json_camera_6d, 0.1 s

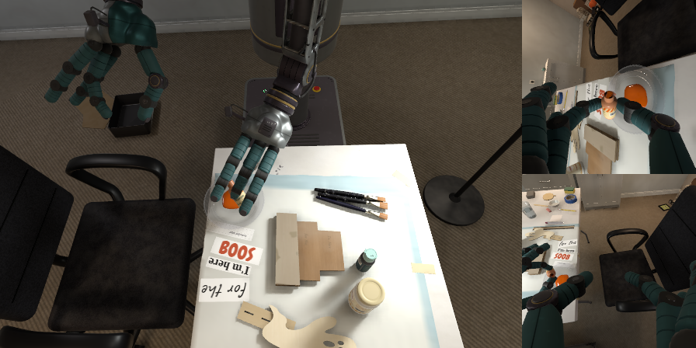R -331 -158 758, -7 98 18, -99 -9 14, 70, tips 0 -51 232, 37 164 206, 0 48 235, -37 161 210. L -62 39 840, -44 88 16, 4 -16 99, 26, tips 0 29 231, 37 -124 232, 0 -25 233, -37 -124 232. Camera 808, -6 -53 -84
{"right": {"position": [-0.331, -0.158, 0.758], "rotation": [-0.149, 0.169, -0.974, -0.986, -0.092, 0.135], "gripper": 0.070, "thumb": [0.000, -0.051, 0.232], "index": [0.037, 0.164, 0.206], "middle": [0.000, 0.048, 0.235], "ring": [-0.037, 0.161, 0.210]}, "left": {"position": [-0.062, 0.039, 0.840], "rotation": [-0.896, -0.442, -0.033, 0.041, -0.157, 0.987], "gripper": 0.026, "thumb": [0.000, 0.029, 0.231], "index": [0.037, -0.124, 0.232], "middle": [0.000, -0.025, 0.233], "ring": [-0.037, -0.124, 0.232]}}

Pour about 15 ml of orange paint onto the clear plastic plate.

{"right": {"position": [-0.331, -0.159, 0.757], "rotation": [-0.150, 0.168, -0.974, -0.986, -0.093, 0.136], "gripper": 0.071, "thumb": [0.000, -0.051, 0.232], "index": [0.037, 0.164, 0.206], "middle": [0.000, 0.049, 0.235], "ring": [-0.037, 0.165, 0.206]}, "left": {"position": [-0.063, 0.029, 0.836], "rotation": [-0.853, -0.382, -0.356, -0.248, -0.303, 0.920], "gripper": 0.012, "thumb": [0.000, 0.010, 0.223], "index": [0.037, -0.125, 0.232], "middle": [0.000, 0.006, 0.220], "ring": [-0.037, -0.125, 0.232]}}
